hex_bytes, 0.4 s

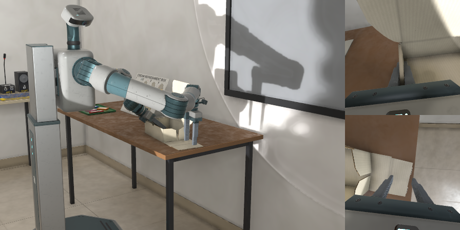R 91 614 2223, -3 100 7, 49 7 -87, 66. L -59 630 2572, 68 63 36, 48 -2 -88, 10. Base. Camera 652, 0 21 98, 100 0 0

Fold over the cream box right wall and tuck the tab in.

8057EE8D68008008007B389180079F8037F1804FF1800800800
